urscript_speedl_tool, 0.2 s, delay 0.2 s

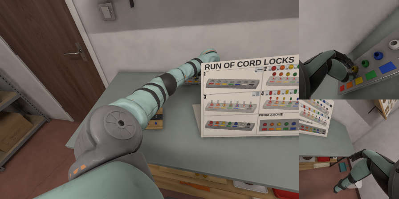R 405 237 -83, 0 100 0, 88 0 47, 81, tips 13 -10 103, 18 89 104, 3 90 105. L 222 480 677, -15 99 5, 5 6 -100, 21, tips 12 -22 105, 20 -56 105, 6 -55 105. Base. Head 62 39. Camera 515, -9 68 73, 99 13 0

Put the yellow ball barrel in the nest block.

speedl(in_tool([0.002, 0.001, 0.000, 0.00, 0.00, 0.00]), a=5) # right
rq_move(0) # right
set_thumb([0.000, 0.000, 0.000]) # right
set_index([0.000, 0.000, 0.000]) # right
set_middle([0.000, 0.000, 0.000]) # right
speedl(in_tool([-0.019, 0.004, -0.058, 0.00, 0.00, 0.00]), a=5) # left
rq_move(177) # left
set_thumb([0.000, 0.000, 0.000]) # left
set_index([0.000, 0.000, 0.000]) # left
set_middle([0.000, 0.000, 0.000]) # left
set_base([0.000, 0.000, 0.00])
set_head([0.00, 0.00])
